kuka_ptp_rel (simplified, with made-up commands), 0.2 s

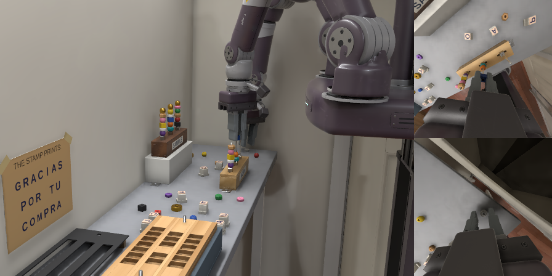R joints 37 26 59 86 -27 3 37, 330 -400 33, 9 -10 -99, -73 -68 0, 26. L joints -45 30 31 93 1 26 -1, 329 -87 125, -1 0 -100, -72 -69 0, 13. Torso joints 768. Base. Camera 183 1201 424, 17 -96 -23, -98 -18 2

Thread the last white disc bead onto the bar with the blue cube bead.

R: PTP_REL {A1 0.06, A2 0.77, A3 3.54, A4 -4.21, A5 -0.88, A6 -0.11, A7 0.82}
L: PTP_REL {A1 -0.04, A2 2.39, A3 0.95, A4 -1.22, A5 0.05, A6 -2.13, A7 -0.01}
L: GRIP(9.6)
